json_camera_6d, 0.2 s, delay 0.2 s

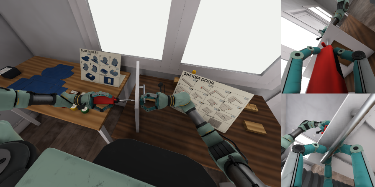R -4 39 578, -100 0 0, 0 62 79, 7, tips 0 -13 132, 10 5 131, -9 5 131. L -162 38 575, 100 1 1, -1 98 -20, 41, tips 0 25 146, 25 -16 145, -26 -16 145. Base. Head 16 48. Camera 726, 0 -66 -75
{"right": {"position": [-0.004, 0.039, 0.578], "rotation": [0.001, -0.786, 0.618, -0.004, 0.618, 0.786], "gripper": 0.007, "thumb": [0.000, -0.013, 0.132], "index": [0.010, 0.005, 0.131], "middle": [-0.009, 0.005, 0.131]}, "left": {"position": [-0.162, 0.038, 0.575], "rotation": [0.016, -0.200, -0.980, -0.007, 0.980, -0.200], "gripper": 0.041, "thumb": [0.000, 0.025, 0.146], "index": [0.025, -0.016, 0.145], "middle": [-0.026, -0.016, 0.145]}, "base": [0.000, 0.000, 0.000], "head": [0.286, 0.840]}

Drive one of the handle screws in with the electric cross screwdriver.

{"right": {"position": [-0.009, 0.039, 0.576], "rotation": [-0.003, -0.786, 0.618, -0.006, 0.618, 0.786], "gripper": 0.000, "thumb": [0.001, 0.000, 0.124], "index": [-0.008, -0.006, 0.115], "middle": [0.006, -0.004, 0.117]}, "left": {"position": [-0.158, 0.038, 0.574], "rotation": [0.013, -0.197, -0.980, -0.013, 0.980, -0.198], "gripper": 0.026, "thumb": [0.000, 0.014, 0.141], "index": [-0.006, -0.007, 0.131], "middle": [0.007, -0.008, 0.128]}, "base": [0.000, 0.000, 0.000], "head": [0.286, 0.840]}
